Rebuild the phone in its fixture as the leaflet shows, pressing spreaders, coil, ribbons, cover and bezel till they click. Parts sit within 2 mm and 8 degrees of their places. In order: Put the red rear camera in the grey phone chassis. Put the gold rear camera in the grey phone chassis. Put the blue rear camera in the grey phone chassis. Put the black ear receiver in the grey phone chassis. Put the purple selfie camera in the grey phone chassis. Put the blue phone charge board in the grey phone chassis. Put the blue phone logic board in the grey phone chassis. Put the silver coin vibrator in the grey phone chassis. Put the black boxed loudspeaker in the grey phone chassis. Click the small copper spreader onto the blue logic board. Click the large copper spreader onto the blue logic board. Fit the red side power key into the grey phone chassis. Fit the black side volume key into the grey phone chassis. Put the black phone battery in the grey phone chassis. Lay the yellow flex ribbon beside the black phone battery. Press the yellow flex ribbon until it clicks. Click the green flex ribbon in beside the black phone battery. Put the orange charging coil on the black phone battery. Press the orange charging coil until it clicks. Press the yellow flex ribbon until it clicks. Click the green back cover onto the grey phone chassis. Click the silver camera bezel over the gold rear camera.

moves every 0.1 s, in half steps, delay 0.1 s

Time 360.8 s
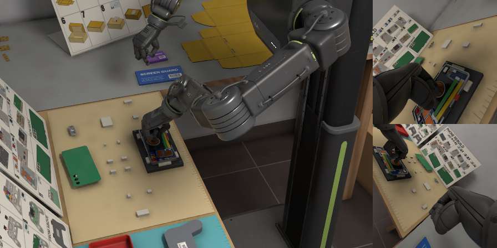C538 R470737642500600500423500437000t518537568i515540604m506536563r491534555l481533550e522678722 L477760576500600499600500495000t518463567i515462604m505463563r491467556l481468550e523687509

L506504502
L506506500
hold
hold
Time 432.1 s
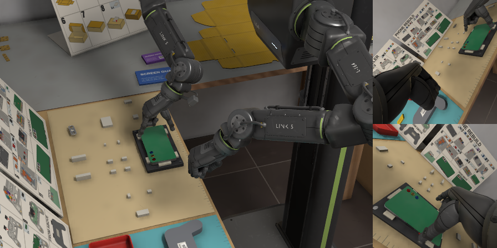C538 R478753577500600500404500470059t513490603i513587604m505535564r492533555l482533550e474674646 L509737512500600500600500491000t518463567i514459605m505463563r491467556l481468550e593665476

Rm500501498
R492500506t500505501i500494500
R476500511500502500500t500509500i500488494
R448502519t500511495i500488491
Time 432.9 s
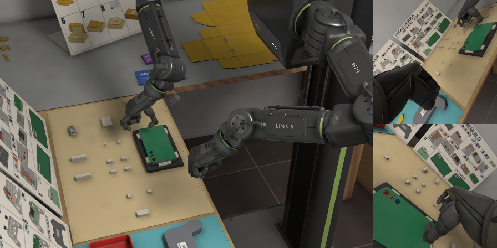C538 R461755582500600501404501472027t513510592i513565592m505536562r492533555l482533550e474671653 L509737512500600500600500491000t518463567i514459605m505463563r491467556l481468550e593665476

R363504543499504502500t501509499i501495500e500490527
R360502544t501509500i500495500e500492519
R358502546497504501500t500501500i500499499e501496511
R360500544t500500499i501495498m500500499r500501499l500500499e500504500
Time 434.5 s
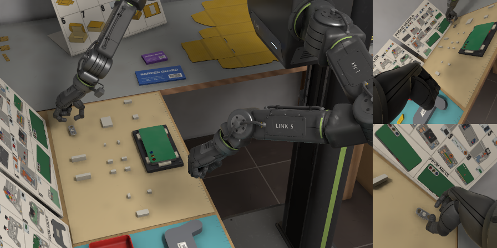C538 R414759595500600500403500475010t514523590i514555591m505537562r492534555l482533550e474674653 L509737512500600500600500491000t518463567i514459605m505463563r491467556l481468550e593665476

R505530491506492495500e506536481
R505534491506492495500
R506532495
R504524499
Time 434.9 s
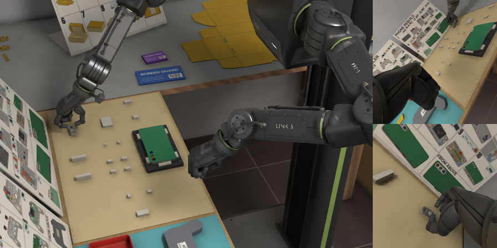C538 R415764593503600504404504471010t514523590i514556591m505537562r492534555l482533550e475679650 L509737512500600500600500491000t518463567i514459605m505463563r491467556l481468550e594665476

hold
hold
hold
hold
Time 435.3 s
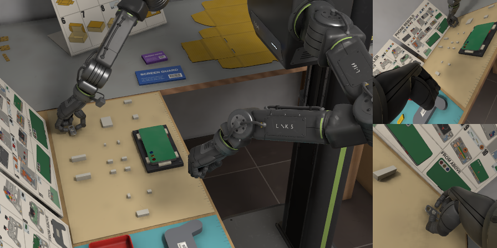C538 R415766593503600504404504471010t514523590i514556591m505537562r492534555l482533550e475680649 L509737512500600500600500491000t518463567i514459605m505463563r491467556l481468550e594665476

Rt500505500i500495500
hold
Ri500495500
Ri500495500
Ri500495500
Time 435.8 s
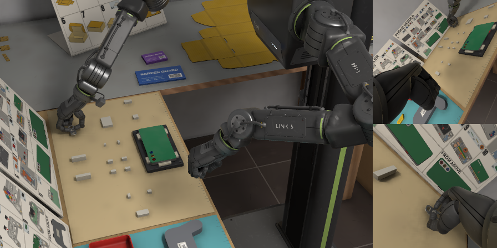C538 R415766593503600504404504471002t514528590i515550592m505537562r492534555l482533550e475680649 L509737512500600500600500491000t518463567i514459605m505463563r491467556l481468550e594665476

Rt500501500i500495500
Rt500503500i500495500
Rt500504500i501495499
Rt500504500
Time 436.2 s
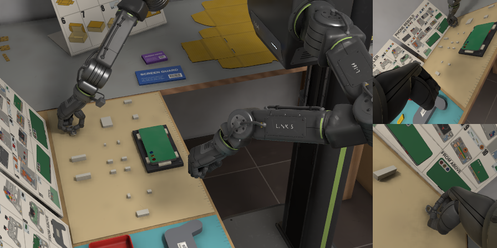C538 R415766593503600504404504471000t514531590i516544592m505537562r492534555l482533550e475680649 L509737512500600500600500491000t518463567i514459605m505463563r491467556l481468550e594665476

Rt500504500i500498500
R501496503t500504500i500499500
R501490503t500502500
R501484503t501502498i501497498m500500499r500500499l500500499
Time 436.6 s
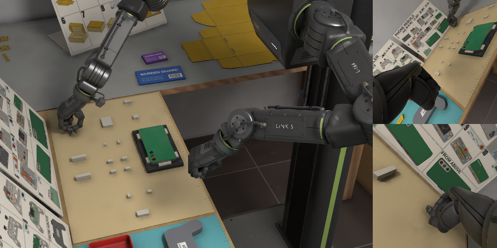C538 R415766593503600504404504471000t514534591i516543592m505537562r492534555l482533550e475680649 L509737512500600500600500491000t518463567i514459605m505463563r491467556l481468550e594665476

R502478501m500500498r500500498l501500498
R502480501m500500497r500500498
Rt500502499r500500498l500500498
Rr500501498
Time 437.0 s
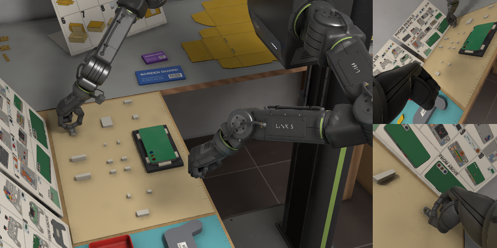C538 R415763593503600504404504471000t515533590i517543591m505537559r492534553l482533548e475678650 L509737512500600500600500491000t518463567i514459605m505463563r491467556l481468550e594665476

Rm500500499l500501499
R501498503
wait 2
R500492506t500499500i499501500m500500501r500500501
R501484511t500493501i498508500m500500503r500500502l500500501
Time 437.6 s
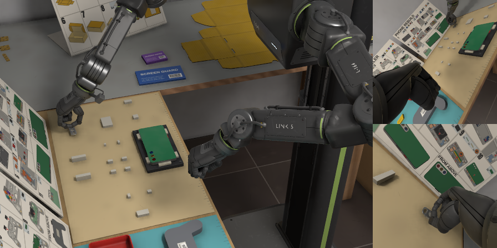C538 R415762593503600504404504471000t514533590i516543591m505537559r492535552l482534547e475678651 L509737512500600500600500491000t518463567i514459605m505463563r491467556l481468550e594665476

R500478515t500490501i498512500m500499503l500499502
R500478515501500498500i499511500m500500502r500500502l500499502
R501484511t500495499m500500501l500499502
R500490506t500498499
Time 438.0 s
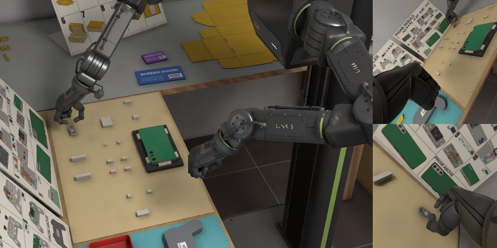C538 R415759595503600504404504471009t514524591i515555591m505536562r492534555l482533550e474676653 L509737512500600500600500491000t518463567i514459605m505463563r491467556l481468550e594665476

Rm500500501r500499501
hold
hold
R503510497501500504500
R504520493504502508500
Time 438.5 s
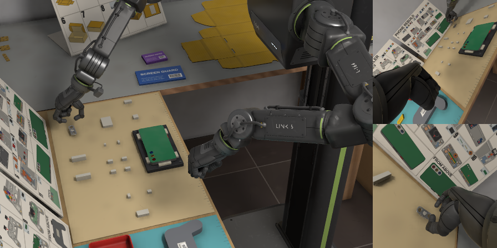C538 R414759595504600504404505471010t514523590i515556591m505536562r492534556l482532550e474676653 L509737512500600500600500491000t518463567i514459605m505463563r491467556l481468550e594665476

R505530489505504510500
R505532489505504510500
R504530493
R503522499
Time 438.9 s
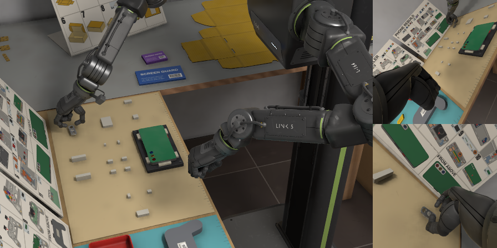C538 R415764593499600507404501473010t514523590i515556591m505536562r492533556l482532550e475680649 L509737512500600500600500491000t518463567i514459605m505463563r491467556l481468550e594665476

R502514501
hold
hold
hold
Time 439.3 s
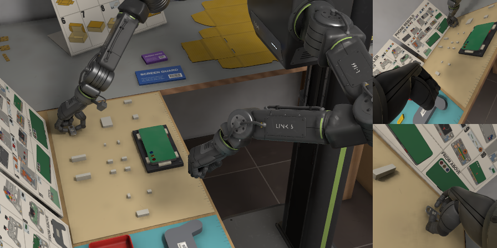C538 R415766593498600507404500473010t514523590i515556591m505536562r492533556l482532550e475681648 L509737512500600500600500491000t518463567i514459605m505463563r491467556l481468550e594665476

Rt500502500i500498500
Rt500504500i500495500
Rt500504500
Rt500503500i500495500
Ri500495500
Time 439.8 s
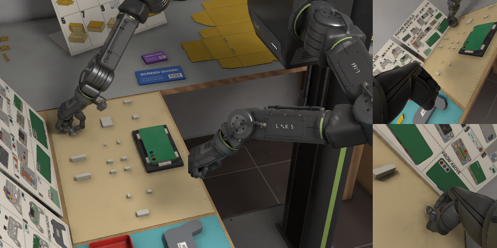C538 R415766593498600507404500473004t514527590i515552591m505536562r492533556l482532550e475681648 L509737512500600500600500491000t518463567i514459605m505463563r491467556l481468550e594665476

Rt500502500i500495500
Rt500502500i500495500
Rt500503500i500501500
R503498503t500504500
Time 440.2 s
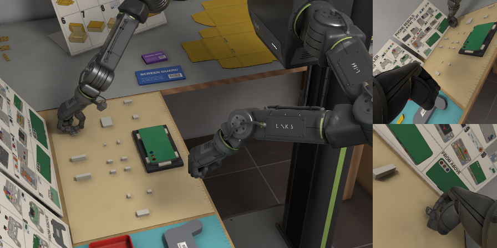C538 R415766593498600507404500473000t514529590i516546592m505536562r492533556l482532550e475681648 L509737512500600500600500491000t518463567i514459605m505463563r491467556l481468550e594665476

R503492503t500504500e497490495
R503484503t500504500
R501480503t500504500
R501480503t500504500
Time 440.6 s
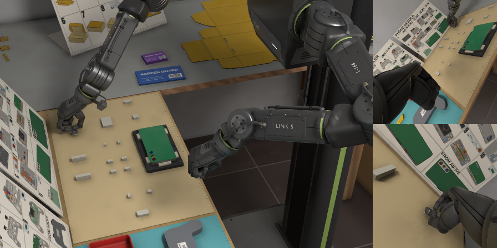C538 R415765593498600507404500473000t514534590i515549592m505536563r492533556l482532550e475679648 L509737512500600500600500491000t518463567i514459605m505463563r491467556l481468550e594665476

R501484503t500500499i500498499m500500499r500500499l500500499
Rt500500499i500497499m500500498r500500498l501501498
Rm500500497r500500498
Rr500500498l500501498
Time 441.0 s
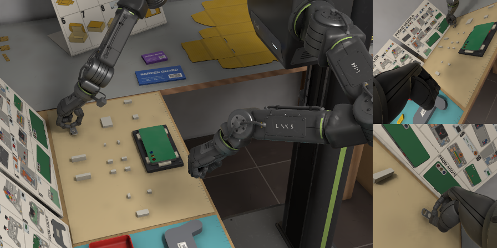C538 R415763593498600507404500473000t514535590i516547591m505536561r492534554l482533549e475678649 L509737512500600500600500491000t518463567i514459605m505463563r491467556l481468550e594665476

Ri500499500m500500498r500501498
Rl500500499
R503494505t500499500i500501500
R500488508t500495500i499504500m500500501r500500501l500500501
R498482512t500490501i499508500m500500502r500500502
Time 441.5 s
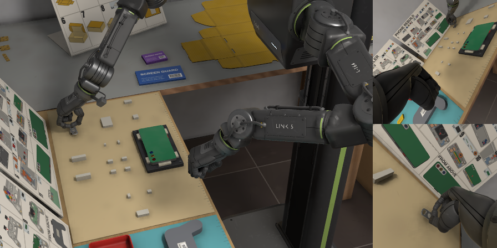C538 R415762593498600507404500473000t514534590i516547591m506536559r492534552l482534547e475677650 L509737512500600500600500491000t518463567i514459605m505463563r491467556l481468550e594665476

R498478514t500489502i499508501
R498480512t500493501m500500502r500500502l500500501
Rm500500502l500500501
Ri500501500
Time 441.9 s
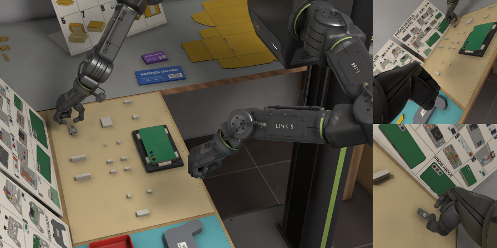C538 R414759595498600507404500473009t514524591i515555592m506536561r492534554l482534549e474675652 L509737512500600500600500491000t518463567i514459605m505463563r491467556l481468550e594665476

Rl501499501
hold
hold
R506508500496498501500
R512518495492494500500
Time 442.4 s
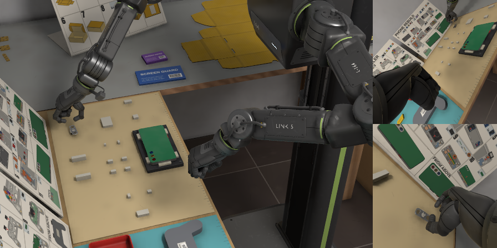C538 R414759595498600507404500473010t514523591i515556592m506536562r492534555l483533550e474675652 L509737512500600500600500491000t518463567i514459605m505463563r491467556l481468550e594665476

R513528493489492501500
R513530493489494501500
R508528496
R504522499
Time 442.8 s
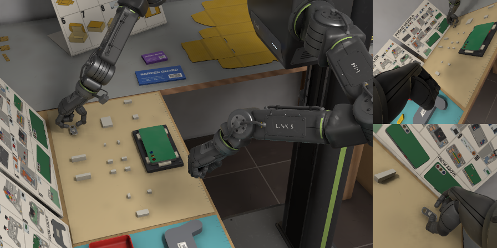C538 R416764593497600501405498470010t514523591i515556592m506536562r492534555l483533550e475679653 L509737512500600500600500491000t518463567i514459605m505463563r491467556l481468550e594665476

R502512501498498499500
hold
hold
hold
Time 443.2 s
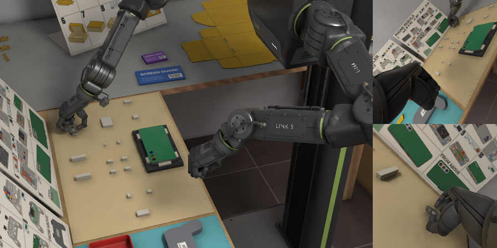C538 R416766593498600500405498469010t514523591i515556592m506536562r492534555l483533550e475680652 L509737512500600500600500491000t518463567i514459605m505463563r491467556l481468550e594665476

hold
Rt500505500i500495500
hold
Ri500495500
Ri501495500
Ri501495500
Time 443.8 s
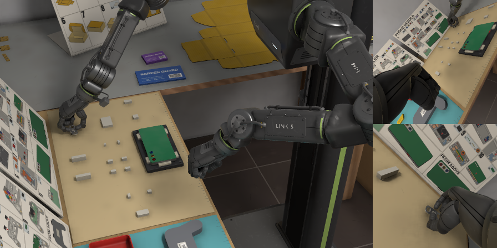C538 R416766593498600500405498469003t514528591i515551592m506536562r492534555l483533550e475680652 L509737512500600500600500491000t518463567i514459605m505463563r491467556l481468550e594665476

Rt500501500i501495500
Rt500503500i500495500
Rt500504499i500496499
Rt500504499
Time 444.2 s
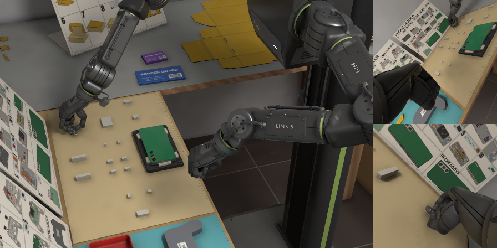C538 R416766593498600500405498469000t514530591i516544592m506536562r492534555l483533550e475680652 L509737512500600500600500491000t518463567i514459605m505463563r491467556l481468550e594665476

Rt500504500
R503496503t500504500
R503488503t500504500i500499500
R503482505t501501499i501497499
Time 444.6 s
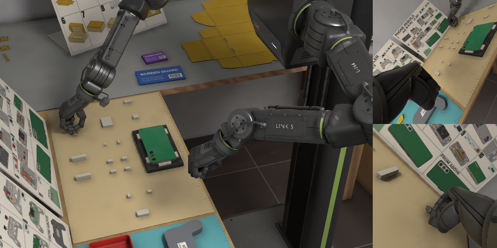C538 R416766593498600500405498469000t514534591i516544592m506536562r492534555l483533550e475680653 L509737512500600500600500491000t518463567i514459605m505463563r491467556l481468550e594665476

R501478504t501501498m500500498r500500498l500500499
R501482504l500500498
Rt500502499i500497498m500500497r500500498
Rr500500498
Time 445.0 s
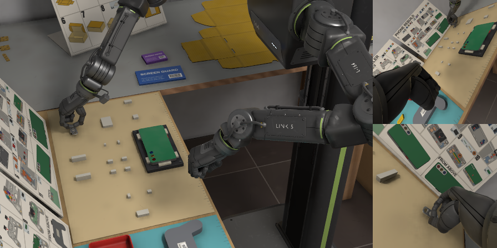C538 R416763593498600500405498469000t515533590i517542592m506536560r492534553l482533548e475678654 L509737512500600500600500491000t518463567i514459605m505463563r491467556l481468550e594665476

Rm500500498l500501499
hold
hold
R500492506t500501499i500499499
R497486510499500497500t500497500i499505500m500500502r499500501l500500501
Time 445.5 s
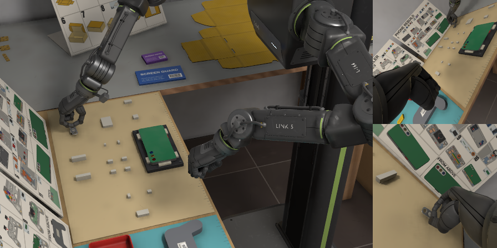C538 R416762593498600500405498469000t514533590i516542591m506536558r492534552l482534547e475678654 L509737512500600500600500491000t518463567i514459605m505463563r491467556l481468550e594665476

R494480513t500492501i498511500r500500502l500499502e497482503
R494480513t500491500i498512500r500500502l500499502
R496486511501500498500t500493500m499500502r500500502
Rm499500502l500500501
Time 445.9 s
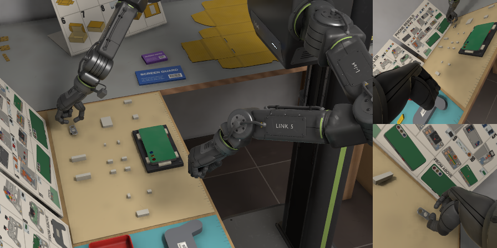C538 R415759595499600500405499469008t514525590i515554591m505536560r492534554l482533549e474675655 L509737512500600500600500491000t518463567i514459605m505463563r491467556l481468550e594665476

Rm500500502r500500501
Rr500500501
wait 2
R505510497
R507522492
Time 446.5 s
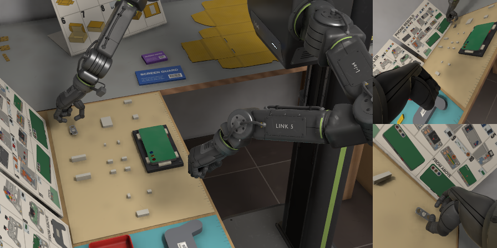C538 R414759595500600500405500469010t514523590i514556591m505536562r492534555l482533550e474675655 L509737512500600500600500491000t518463567i514459605m505463563r491467556l481468550e594665476

R508532488
R508532488
R506528494
R503522499
